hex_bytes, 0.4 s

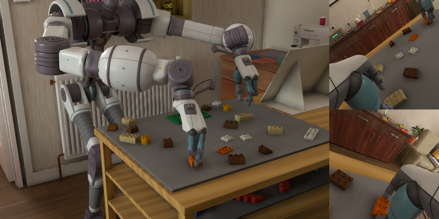R 79 509 1070, 0 100 0, 11 0 -99, 26, tips 21 25 153, 22 89 155, 9 54 92. L 301 456 1462, -1 100 1, -37 -1 93, 22, tips 22 -29 153, 22 -88 154, 8 -54 93. Base. Camera 546, -1 32 95, 100 2 0

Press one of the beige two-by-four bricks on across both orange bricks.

81F6276E57F47EA7C7EC480A8D27BF8207487C68018017BF8267C29048037F0763D04800800800800800800800800800800800800
